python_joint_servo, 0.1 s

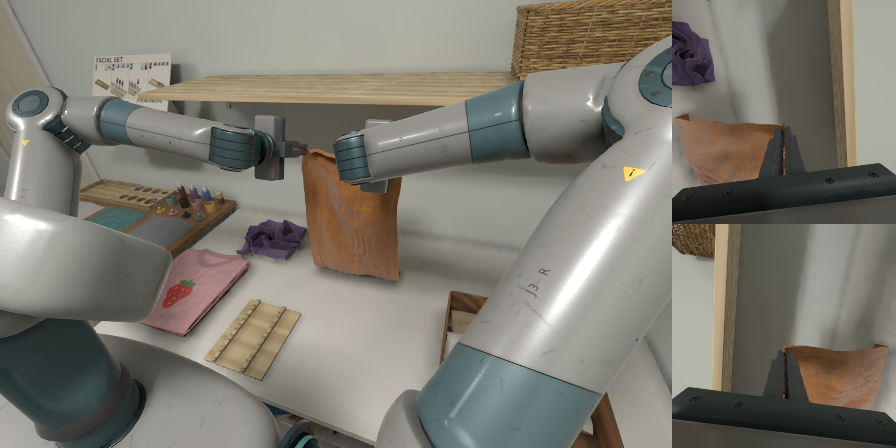R joints 142 28 -120 123 53 -69 16, 683 -116 1263, 94 0 -34, -34 0 -94, 3. L joints 133 32 -108 123 52 -77 8, 683 118 1262, 94 0 -35, 35 0 94, 5. Torso joints 643. Base. Camera 5 -261 1533, 77 34 -54, 36 -93 -7
right.servo_j([2.478, 0.496, -2.092, 2.138, 0.933, -1.201, 0.271])
right.gripper.move(0.003)
left.servo_j([2.319, 0.566, -1.889, 2.139, 0.910, -1.343, 0.145])
left.gripper.move(0.005)
torso.move(0.643)
base.move(0.000, 0.000, 0.000)

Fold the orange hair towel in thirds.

right.servo_j([2.525, 0.550, -2.101, 2.155, 0.854, -1.205, 0.265])
right.gripper.move(0.002)
left.servo_j([2.357, 0.516, -1.877, 2.116, 0.857, -1.371, 0.176])
left.gripper.move(0.002)
